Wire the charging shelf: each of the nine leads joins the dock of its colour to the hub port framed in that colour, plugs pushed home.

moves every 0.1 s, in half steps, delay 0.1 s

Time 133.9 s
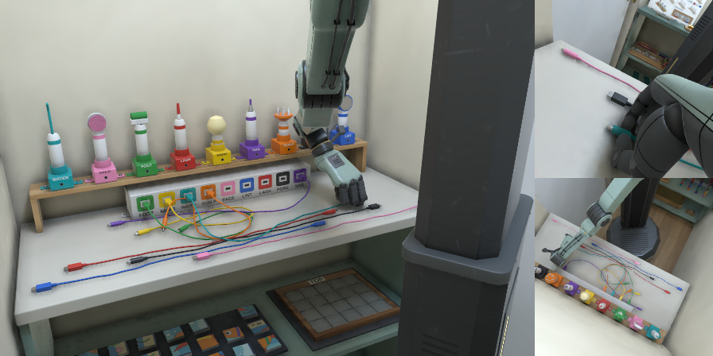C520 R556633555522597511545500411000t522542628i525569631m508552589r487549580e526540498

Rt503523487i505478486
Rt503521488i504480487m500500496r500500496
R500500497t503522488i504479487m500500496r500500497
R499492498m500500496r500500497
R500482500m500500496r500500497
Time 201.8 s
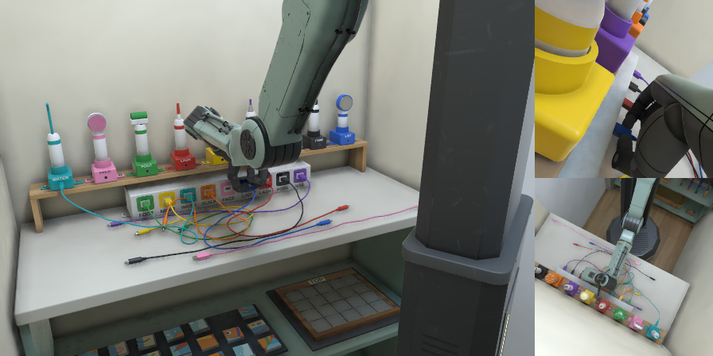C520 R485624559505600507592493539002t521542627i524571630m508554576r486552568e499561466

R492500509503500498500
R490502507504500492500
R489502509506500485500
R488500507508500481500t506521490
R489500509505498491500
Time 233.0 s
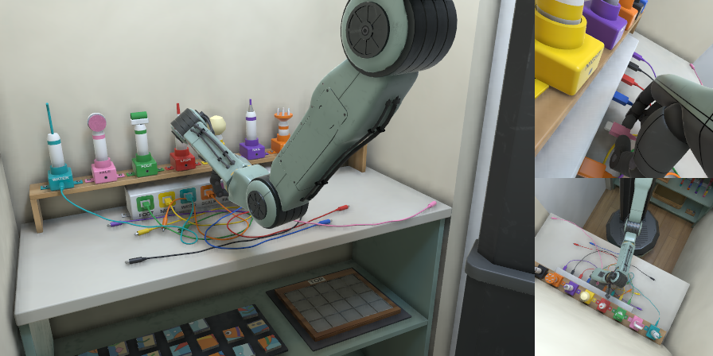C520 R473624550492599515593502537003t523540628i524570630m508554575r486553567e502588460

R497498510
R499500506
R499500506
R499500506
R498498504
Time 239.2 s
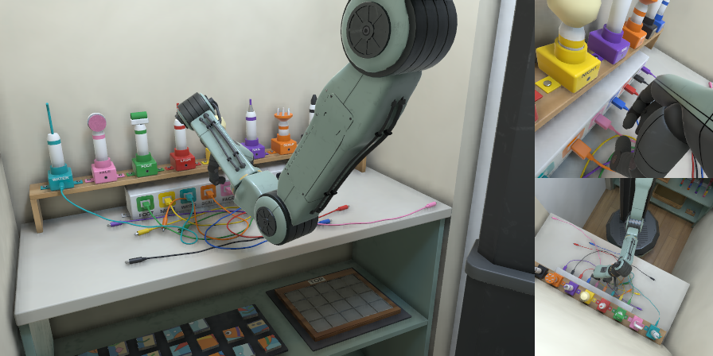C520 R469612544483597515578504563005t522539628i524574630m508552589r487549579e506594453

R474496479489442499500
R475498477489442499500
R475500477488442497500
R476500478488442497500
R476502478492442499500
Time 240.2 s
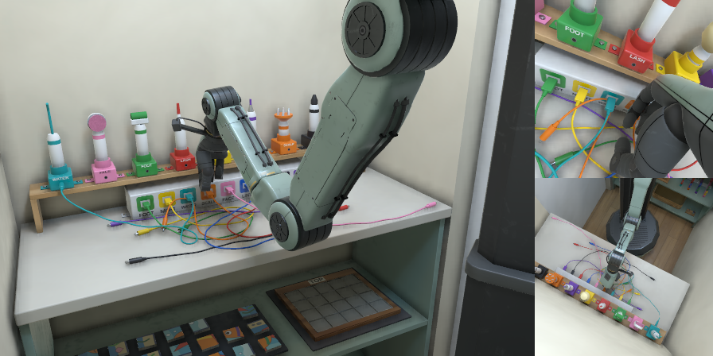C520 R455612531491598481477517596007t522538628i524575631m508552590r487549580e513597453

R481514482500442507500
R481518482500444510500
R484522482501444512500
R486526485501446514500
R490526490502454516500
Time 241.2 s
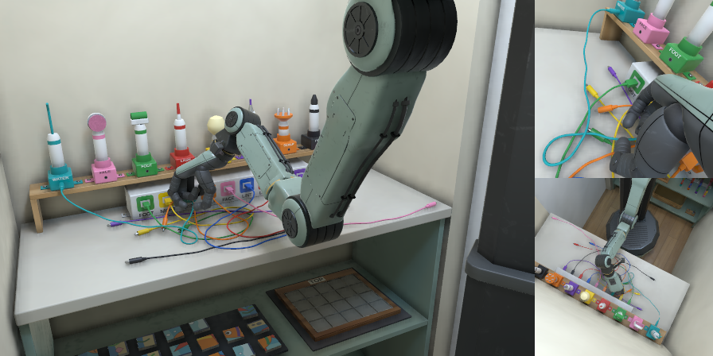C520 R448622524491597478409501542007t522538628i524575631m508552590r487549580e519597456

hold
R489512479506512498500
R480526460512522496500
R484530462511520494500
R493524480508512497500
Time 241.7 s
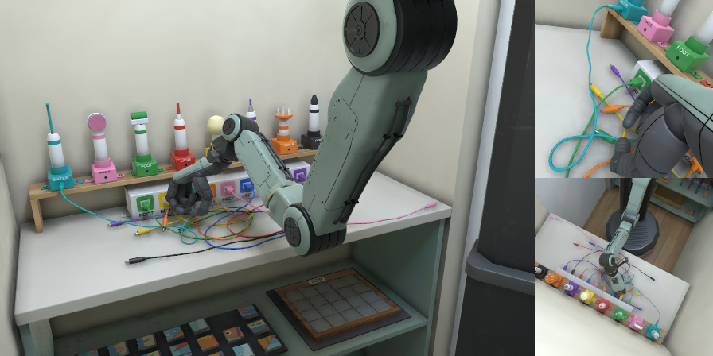C520 R445626520490598482412500547007t522538628i524575631m508552590r487549580e519600449

R496520495
R500518500
R500510500
R502506496
R511502491
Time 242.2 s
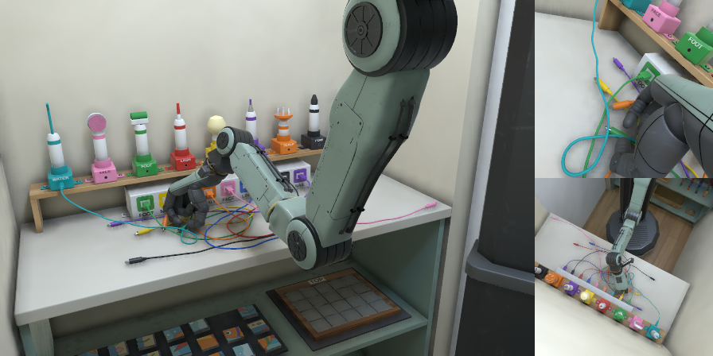C520 R444631517491599486414500552007t522538628i524575631m508552590r487549580e521602444

R523500487
R526500485
R523502487
R511506494
R500512500
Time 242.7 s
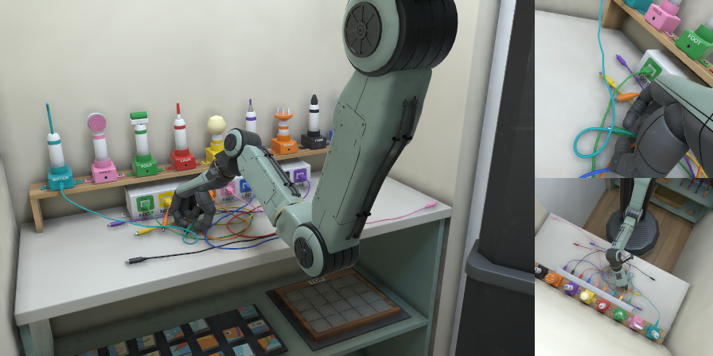C520 R449631514491599486414499552007t522538628i524575631m508552590r487549580e524604441

R497514502
R497512502
R498510501
Rt500500501i500498500
Ri500495500
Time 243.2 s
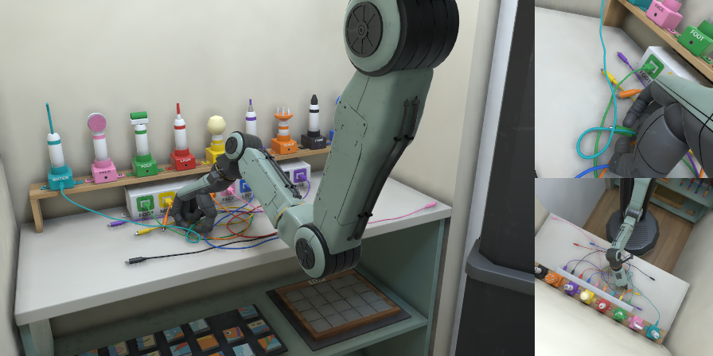C520 R449633514491599486414499552007t522537628i524575631m508552590r487549580e524604440

hold
Rt500502500i500498499m500500499
Rt501511496i502492495m500500497r500500498
Rt502520492i503484491m500499496r500500496
Rt503525488i504480487m500500496
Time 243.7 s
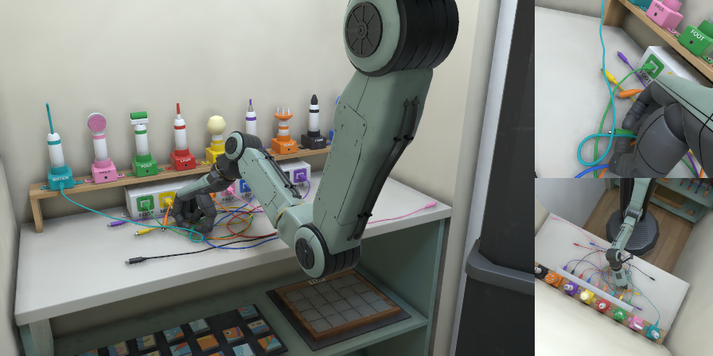C520 R449633514491599486414500552003t523539627i524570629m508552589r487549579e524604440

Ri504480488m500500496r500500496
R500504500t502521490m500500496r500500497
R501498502i504479486m500500496r500500497
R502490506t502522489i504478486m500500496r500501497
R507488515t503522488i505477485m500500496r500501497
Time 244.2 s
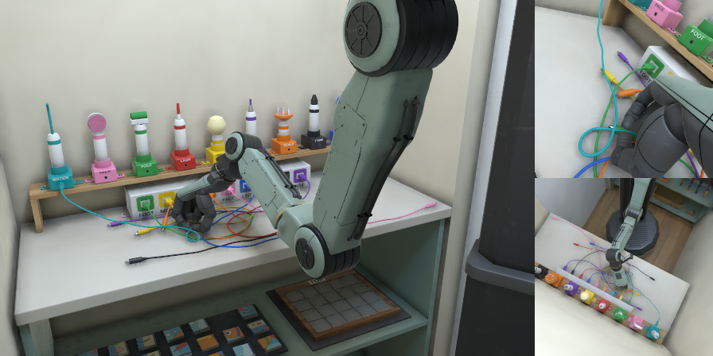C520 R449633514491599486414499552000t523545627i525569630m508552582r487549573e524604440

R513490520
R514488522t503523486i505476483m500501497r500501497
R512480519
R507466510
R503456500t503524485i505476483m500501499r500501498
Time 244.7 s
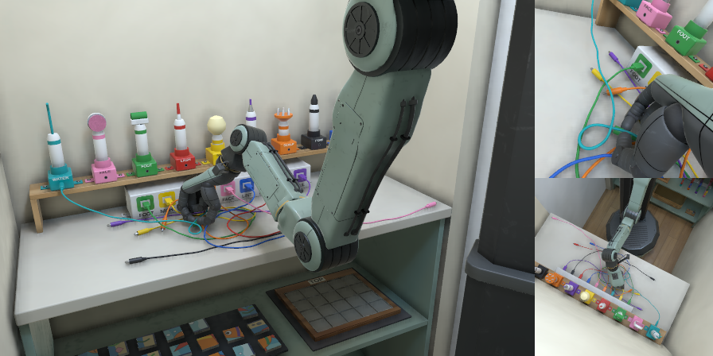C520 R452630519491599486414499552000t523545628i525568631m508553577r486550569e524603444

R502452496
R504456495
R502474496
hold
R500500500
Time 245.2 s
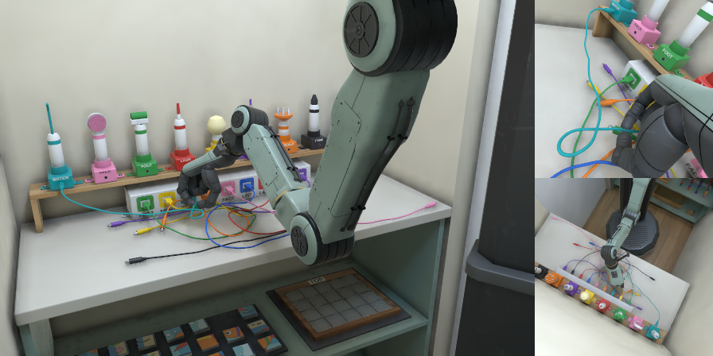C520 R453619519491599486414499552000t523546628i525568631m508554576r486551567e522602447

hold
hold
hold
hold
R503490498500504493500
R506480495499508486500
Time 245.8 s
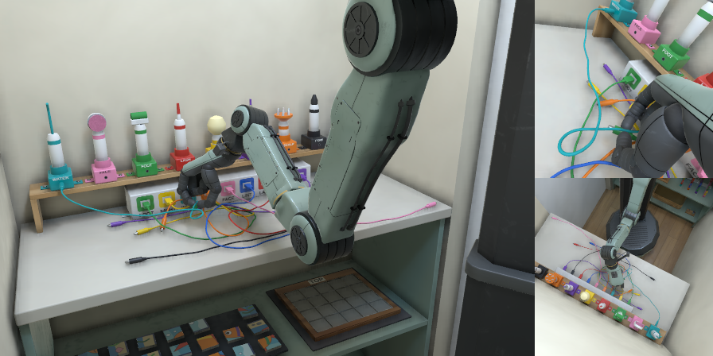C520 R453619519491599486414499552000t523546628i525568631m508554576r486551567e522601447

R508470494500512480500
R512464493502516476500
R514464492502520476500
R514468492501520479500
R510474493501516484500
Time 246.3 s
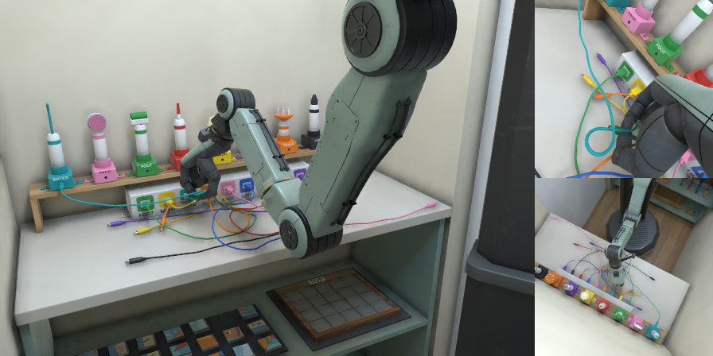C520 R457611517507599486424514563000t523546628i525568631m508554576r486551567e517599450

R506482495500512490500
R504490499
R503496500500502497500
hold
hold
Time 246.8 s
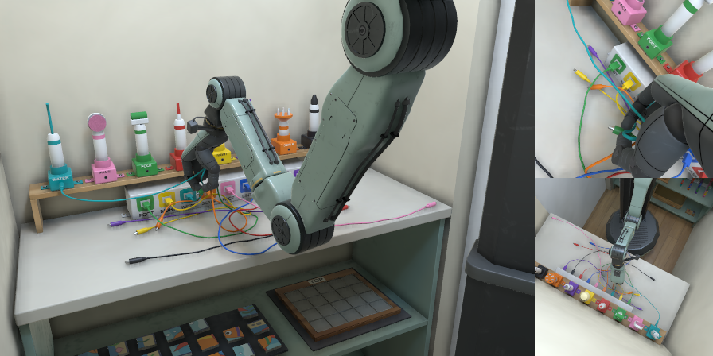C520 R459607516514598485431520570000t523546628i525568631m508554576r486551567e513598451

hold
hold
hold
R506502485506500505500
R516504468514500512500
R525506451519502515500
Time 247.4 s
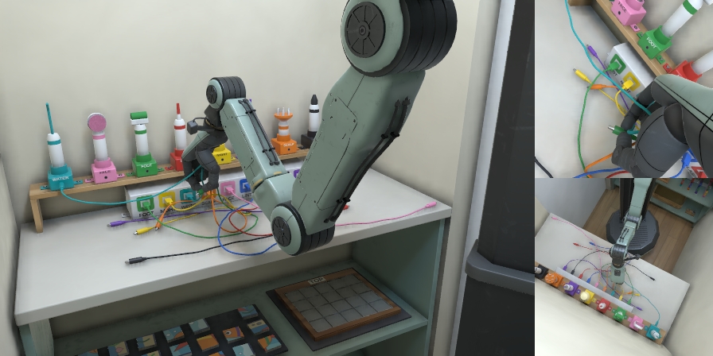C520 R459607515513598487431518570000t523546628i525568631m508554576r486551567e514599449

R531504438522504519500
R536502429521502517500
R540500421517500515500
R536498425506500508500
R527496437494498499500i505475483
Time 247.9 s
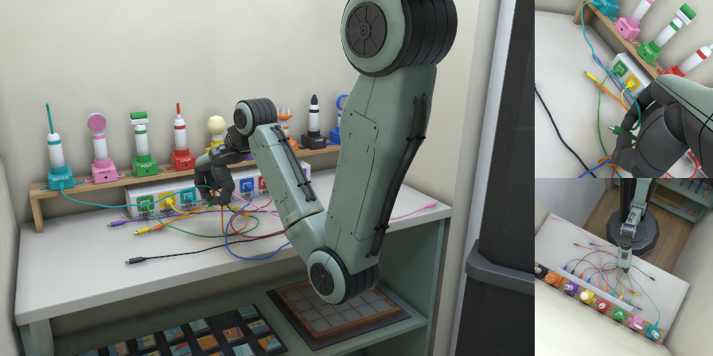C520 R466608501499600505431496573000t523546628i525568631m508554576r486551567e532609424

R518498451488496494500t502520488i504479486m500500501r500500502
R512498466490496493500t501506496i502492494m500499506r500498506
R509498478494498495500t500493500i499505498m500498510r500497509
Rt499489501i498508499m500500507r500500508
Rt499487502i498508500m500500507r500499507
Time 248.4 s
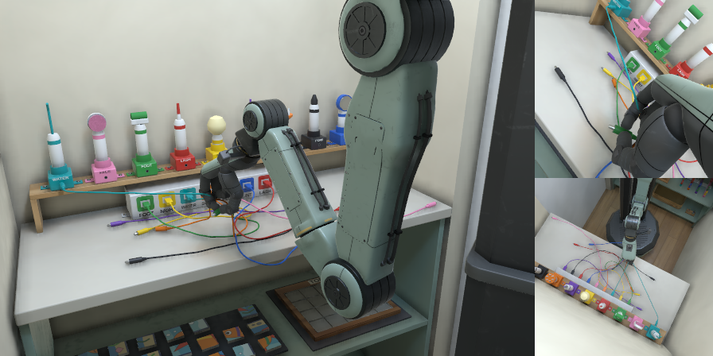C520 R472608487500600501430499571000t523546628i525570631m508553580r486550571e535609419

Rt500494501m500500505
Rt500499500
R500498500
Ri500497499
Ri500496499
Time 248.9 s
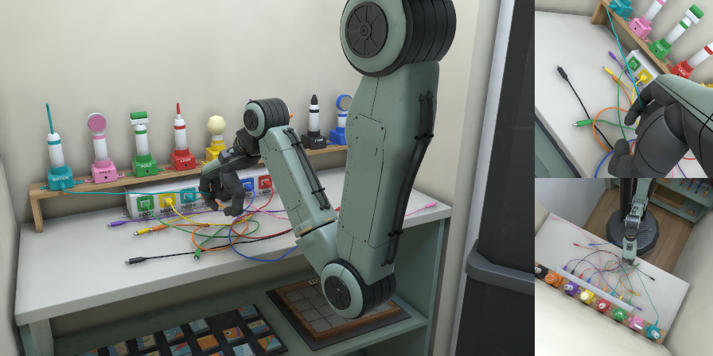C520 R472607486500600500430500571012t522535629i523581631m508552589r487548580e535609419

Ri500495499
R500500500500496500500t500501500i500499499
R494508499501488502500t500502499i500496499
R487516500501478502500t500498500i500499500
R479526499501468504500t500501500
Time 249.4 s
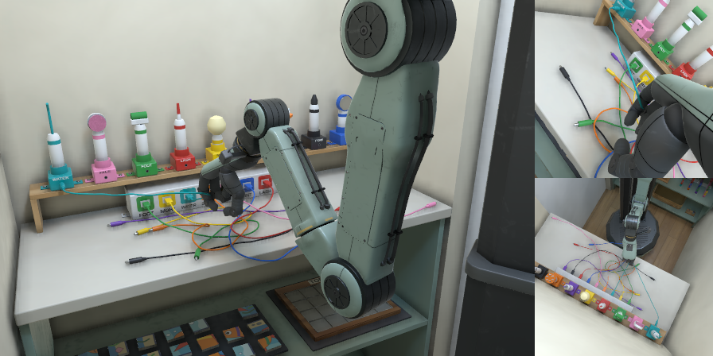C520 R472608486500600500427500568011t522536629i523580630m508552589r487548580e535609419

R470536503500458507500t501507498i502492497m500500499r500500499
R466542508496452508500t502517493i503483492m500500496r500500496
R463542514490448507500t500497500i499500500m500500499r500500499
R462536519485450507500t499493502i499502502m500501503r500500502
R465528524480454503500t499499501i500497500m500501502r500500501
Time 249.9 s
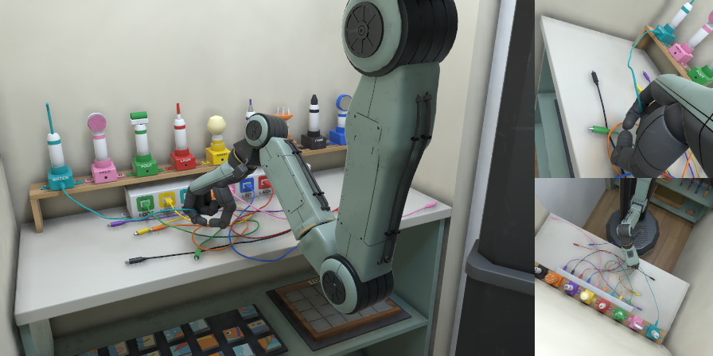C520 R465617487496600497408498539000t524546625i525570627m508551586r487548577e533609423

R471518525480460500500t500497502i500501502m500501502r500500501
R477510520482468499500t500501500i500497500m499501501
R487506513486478498500t500497501i500502501m499501502r500500501
R493504508490486500500t500499501m499501502
hold
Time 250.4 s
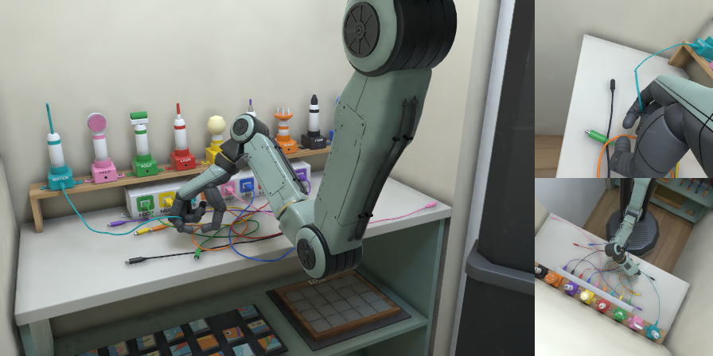C520 R456623492500597478400500500005t523539628i524574630m508552589r487548579e524604441

R498500501i499501501
hold
Ri499500500
hold
R502504493
R504516472i500499500
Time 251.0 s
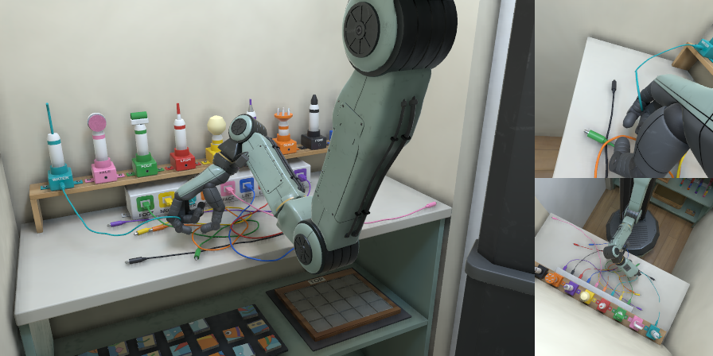C520 R456623492500597476400500497007t523538629i524576631m508553590r487548580e524603443

R504528456
R503532465
R502528483i499498500
R501524494500500500500m501500500
R500520497i499498499
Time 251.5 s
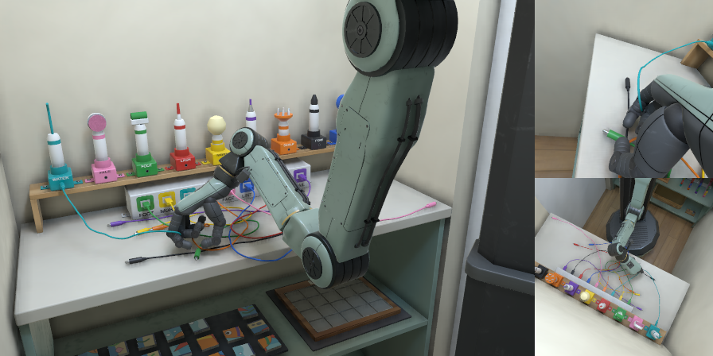C520 R457629485500597476400500498007t523538629i524576631m508553590r487548580e527606435

R499514496
R500510497m499500501
R499510498i500498499
R499510498m499501501
R500508497t499499500
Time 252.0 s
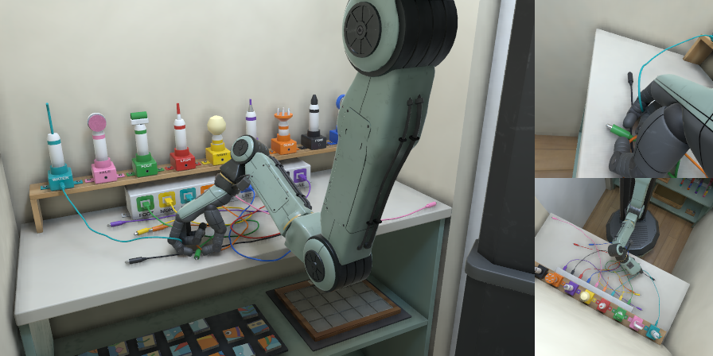C520 R457633485500597476400500499006t523538629i524575631m508552590r487548580e528607434

hold
Rt499502501i500499500m499500500
Rt499503501
Ri500500501
Rt499503500
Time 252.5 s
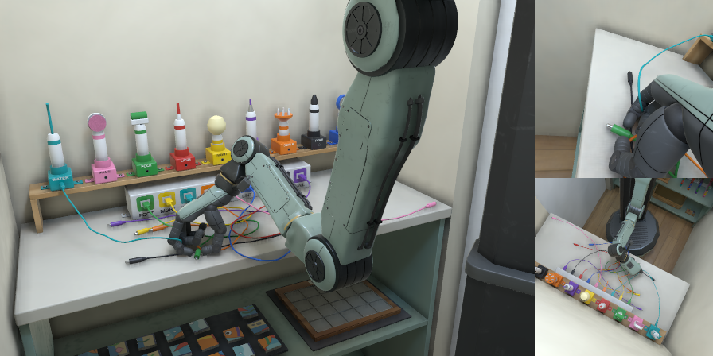C520 R457633485500597476400500499006t523539628i524575630m508552590r487548580e528607434

hold
hold
Rt500502501
hold
hold
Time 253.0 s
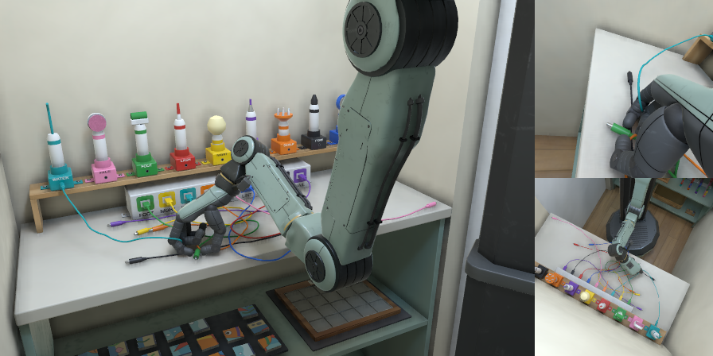C520 R457633485500597476400500499003t523541628i524575630m508552589r487548580e528607434

Rt499502500
Rt499502500
hold
Rt500502500
hold
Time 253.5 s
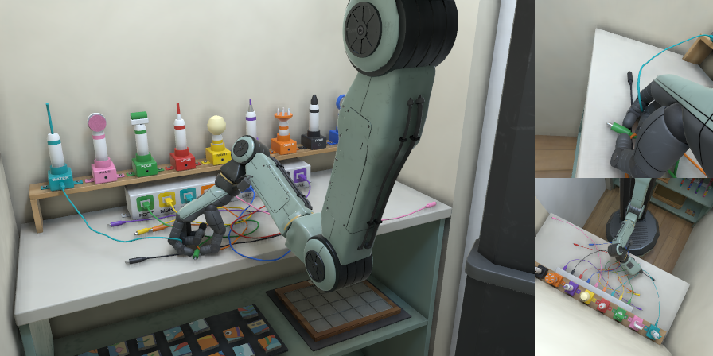C520 R457633485500597476400500499002t523543628i524575631m508552589r487548580e528607434

Rt500502500
Rt499502501
hold
Rt499502500
Rt500502500
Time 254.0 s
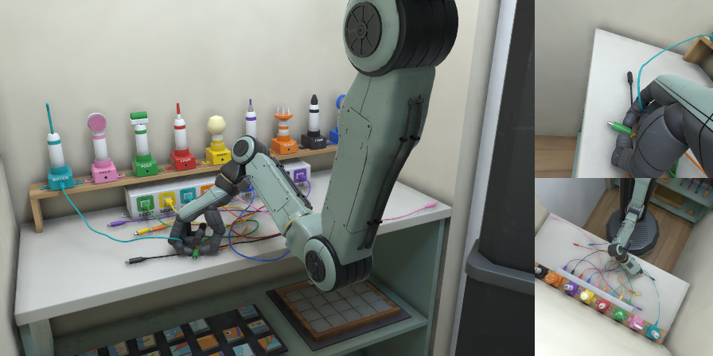C520 R457633485500597476400499499000t523545628i524575631m508552589r487548580e528607434

hold
Rt500502500
hold
Rt499502500
hold
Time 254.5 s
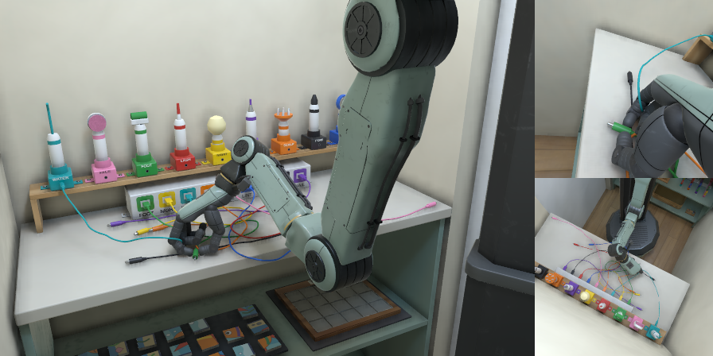C520 R457633485500597476400499499000t523546628i524575630m508552589r487548580e528607434

Rt499502500
Rt500499500i500499500
Rt501508495i501489495m500500498r500500498
Rt502517490i503481490m500500496r500500496
Rt503522486i504477487
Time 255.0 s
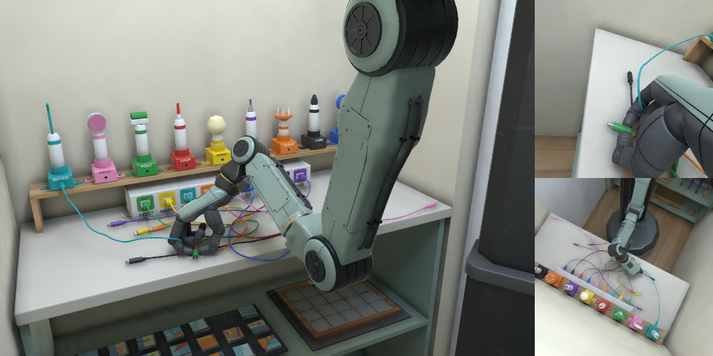C520 R457634485500597476400499499000t523547628i524575630m508552589r487548580e528607434

Rm500500496r500500496
R501498494m500500496r500500497
R501490494t504521487i503479488m500500496r500500497
R499482496m500500496r500501497
R500476497t504522486m500500496r500501497
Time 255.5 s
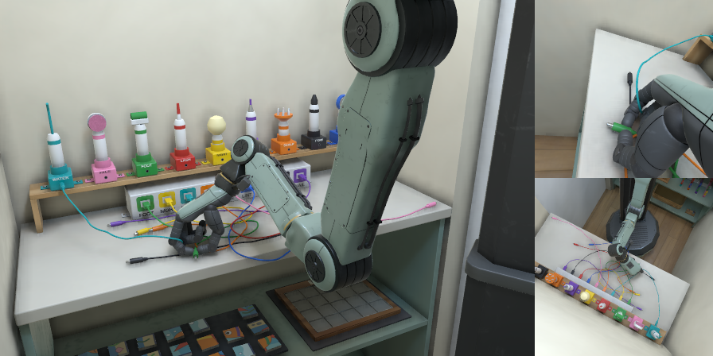C520 R457633485500597476400500499000t523549627i526572629m509552582r487548573e528607434

R500466497
R502456496i504479488m499501497r500501497
R501452494
R502454493
R502470493m500501498r500502499
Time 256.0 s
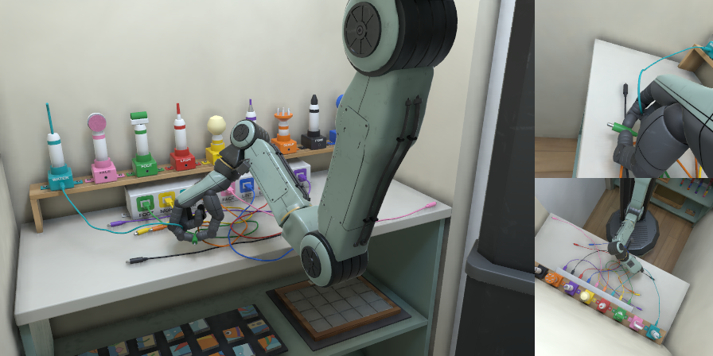C520 R457623484500597476400500498000t522549627i524571629m508553577r486550569e526606436

R501488494
hold
hold
R487504487500494500500
R475510477500490497500
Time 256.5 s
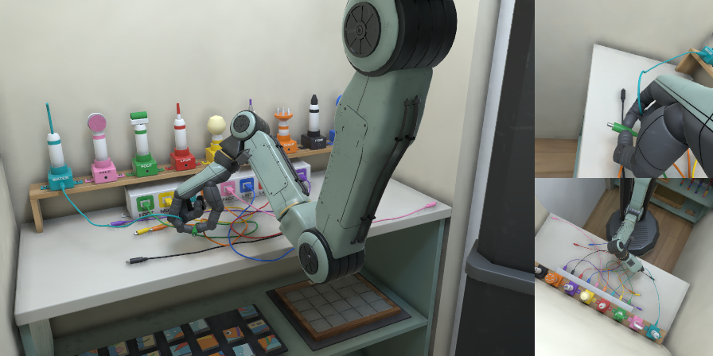C520 R457619484500597476400500499000t522549627i524571629m509554576r486552568e525605438

R466520466502486499500
R461530459501484502500
R473544465502488503500
R487550480
R496544491
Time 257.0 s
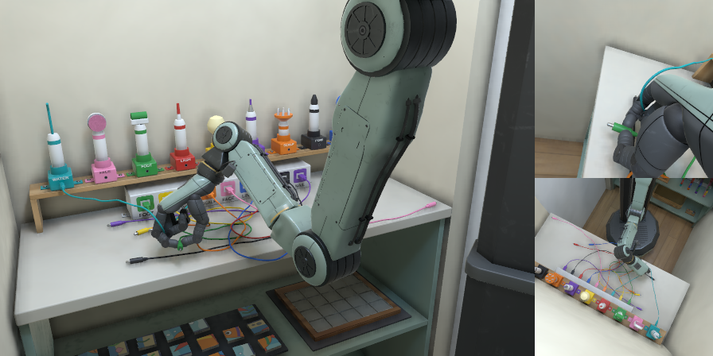C520 R449626477503597476401501490000t522549627i524571629m509554575r486552568e524606435

R499532498t504522486
R500518500t503514491i503485492m500499504r500499502
Rt501499499i501497498m499498509r500497507
R500502497t500487501i499506501m499499508r500499508
Rt500485502i499507501m499499510r500499507
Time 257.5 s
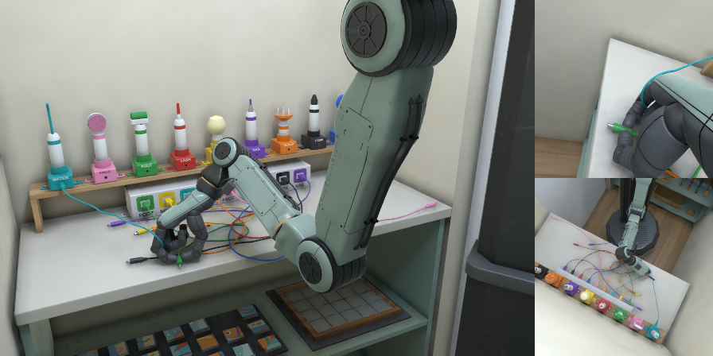C520 R449633477502597476401500489000t522548627i524571629m509552579r487550570e525606433

Rt500487502i499508502m500501510r500499506
Rt500495501i499505501m500502509
Rt499500500m500502506
Rt500501500
Ri500499500m499501501
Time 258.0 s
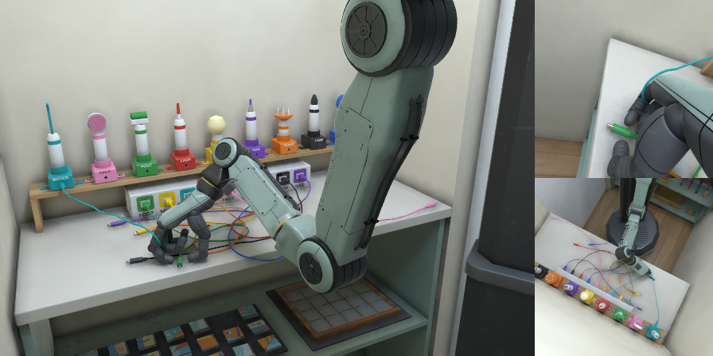C520 R449633477502597476401500489014t522534629i523581631m508553593r487549580e525606433

Ri500498500m499501500
Ri500497500m500501499
Ri500497499m500501498
R500498497m500500498
R499484498t500504500i501495500m500499498
R498468501t500505498i501494498m500499497r500500499
R495460514500492500500t500500499i500499500m500500499r500499500
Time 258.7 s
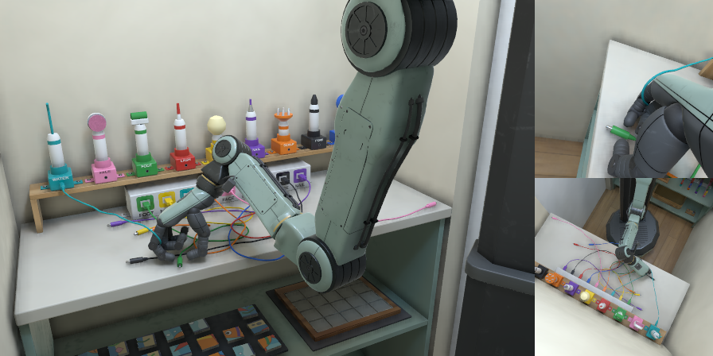C520 R449631477502597476401500489010t522536629i523577631m508552590r487549580e525606433

R492460529499486498500t500501500i500499500r500499500
R491472534499486498500t500505498i501492497m500500499r500500499
R492486529500488500500t500499500i500499500m500500501r500501500
R495494516500492500500t500501500i500498500
Rt500498501i499504502r500500501
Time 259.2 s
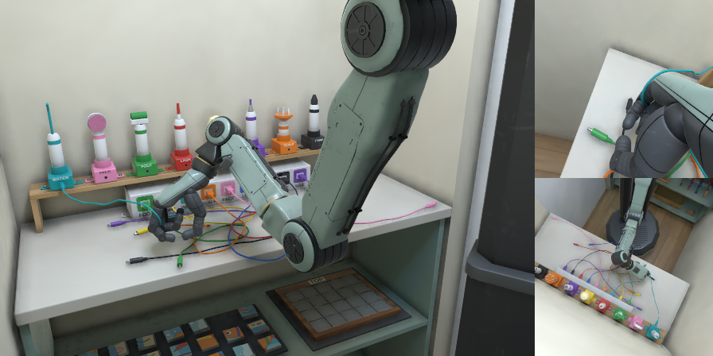C520 R447623483505597476402500480003t522540627i524572629m508552588r487548579e519602443

Rm500501501
Rm500501501
R500500500
R500502497
R505514476501506502500
R506528458501512502500
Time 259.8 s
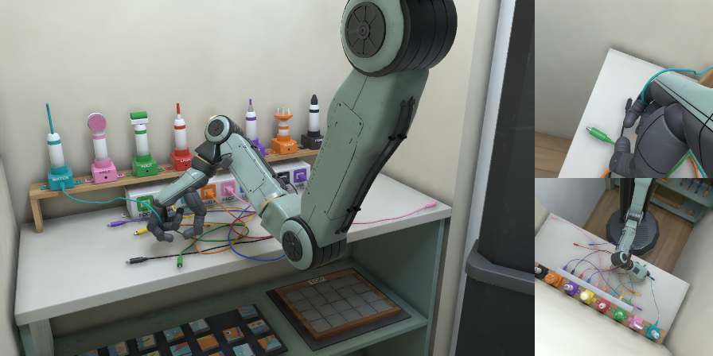C520 R447623483505597476402500478007t522538628i523576631m508553590r487548580e518602444

R505532464500510500500i500499500
R504528482500506500500
R502524493
R500522497
R500516497m499500501
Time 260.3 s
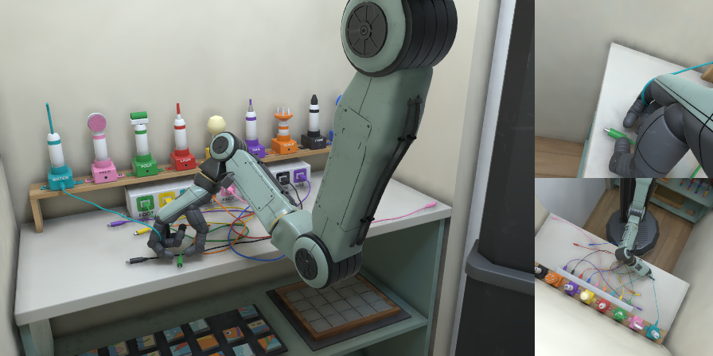C520 R448630477503597476401500486008t522538628i523576631m508552590r487548580e524606435

R499510496i500498500
R500510497
R500510497
R500508497i500499500
Rm500501500
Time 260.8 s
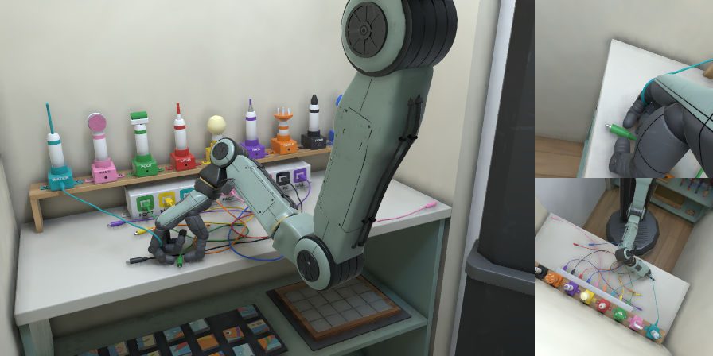C520 R448633477503597476401499486007t523538628i524575631m508552590r487548580e524606434

Ri500498500
Rt500504501i501495500
Ri500500501
Ri500501500
Rt499502501
